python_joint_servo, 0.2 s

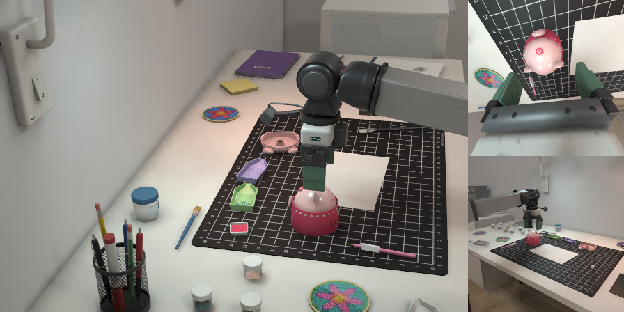R joints 30 98 192 219 0 -98 -6, 752 -478 116, 0 0 -100, -42 -91 0, 94. Camera 1061 590 721, -13 -88 -46, -99 16 -4
arm.servo_j([0.532, 1.708, 0.192, 0.219, 0.002, -1.710, -0.097])
arm.gripper.move(0.094)

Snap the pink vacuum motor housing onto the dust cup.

arm.servo_j([0.527, 1.701, 0.193, 0.220, 0.006, -1.698, -0.073])
